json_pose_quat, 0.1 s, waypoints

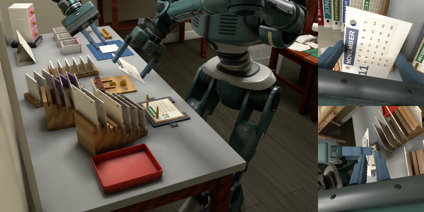R 469 -177 1063, -11 72 -68, 81 -33 -48, 16. L 410 -112 985, 54 -32 -78, -68 38 -63, 99. Base. Camera 1125 682 1464, -63 -59 -51, -68 73 0
{"right": {"position": [0.469, -0.177, 1.063], "rotation": [0.376, -0.803, -0.441, -0.136], "gripper": 0.016}, "left": {"position": [0.410, -0.112, 0.985], "rotation": [0.163, -0.473, 0.816, -0.290], "gripper": 0.099}, "base": [0.000, 0.000, 0.000]}

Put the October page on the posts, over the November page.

{"right": {"position": [0.495, -0.133, 1.012], "rotation": [0.279, -0.763, -0.549, -0.195]}, "left": {"position": [0.332, -0.077, 0.945], "rotation": [0.085, -0.516, 0.838, -0.156], "gripper": 0.093}}
